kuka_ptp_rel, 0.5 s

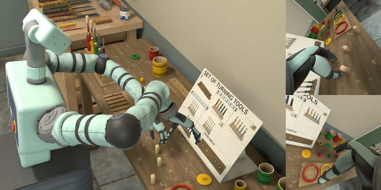R joints 133 89 -120 126 -134 92 -106, 463 -324 265, 0 0 -100, 78 -63 0, 81, tips 13 -10 103, 18 89 104, 3 90 105. L joints 78 24 -72 89 79 -61 34, 470 -111 74, 0 0 -100, -41 91 0, 32, tips 12 -17 105, 20 -62 106, 5 -62 105. Torso joints 235. Base. Camera -58 -1162 1146, 33 74 -58, 91 -40 0

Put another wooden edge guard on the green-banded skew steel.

L: PTP_REL {A1 -2.77, A2 -1.52, A3 -1.04, A4 -2.62, A5 -2.98, A6 2.67, A7 -2.21}
L: GRIP(32.2)
